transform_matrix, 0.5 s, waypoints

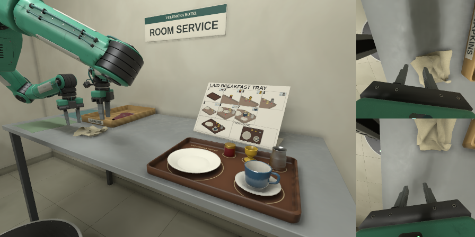R 372 -268 126, -1 0 -100, 94 34 -1, 39. L 343 -49 73, 2 -1 -100, 97 -26 2, 40. Base. Camera -182 -993 335, 83 49 -25, 51 -86 0
right matrix: -0.342 0.940 -0.006 0.372 0.940 0.342 -0.002 -0.268 0.000 -0.006 -1.000 0.126; gripper: 0.039
left matrix: 0.257 0.966 0.022 0.343 0.966 -0.257 -0.009 -0.049 -0.004 0.023 -1.000 0.073; gripper: 0.040
base: 0.000 0.000 0.000

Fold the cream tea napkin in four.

left matrix: 0.249 0.967 0.059 0.330 0.969 -0.248 -0.017 -0.056 -0.002 0.062 -0.998 0.027; gripper: 0.030
